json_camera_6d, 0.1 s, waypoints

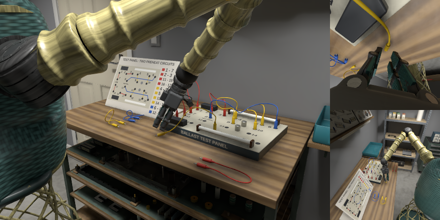R -18 54 1018, -44 84 32, -8 32 -94, 26. Base. Camera 441, -2 -95 -33
{"arm": {"position": [-0.018, 0.054, 1.018], "rotation": [0.895, 0.440, 0.076, -0.079, 0.322, -0.943], "gripper": 0.026}, "base": [0.000, 0.000, 0.000]}

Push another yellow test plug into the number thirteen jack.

{"arm": {"position": [-0.016, 0.080, 1.027], "rotation": [0.889, 0.450, 0.080, -0.081, 0.327, -0.941], "gripper": 0.026}, "base": [0.000, 0.000, 0.000]}
